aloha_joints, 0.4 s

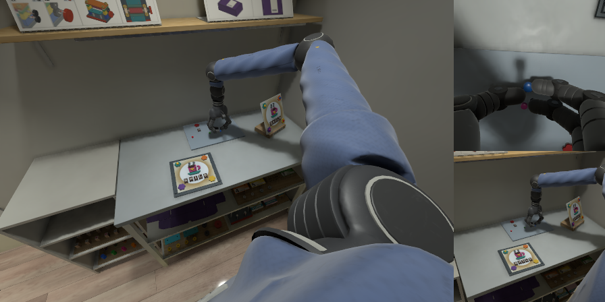R joints 105 57 -122 83 -72 9 45, 795 -594 857, 0 -1 -100, 34 94 -1, 5, tips 0 -17 159, 15 12 160, -15 9 159. Torso joints 675. Camera 118 -63 1495, 54 -48 -69, -66 -75 0
[1.827, 1.000, -2.125, 1.454, -1.255, 0.160, 0.791, 0.03, 0.000, -0.017, 0.159, 0.015, 0.012, 0.160, -0.015, 0.009, 0.159, 0.675]

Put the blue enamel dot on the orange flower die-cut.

[1.821, 1.009, -2.077, 1.663, -1.274, 0.103, 0.999, 0.01, 0.000, -0.015, 0.157, 0.015, 0.009, 0.159, -0.015, 0.009, 0.159, 0.674]
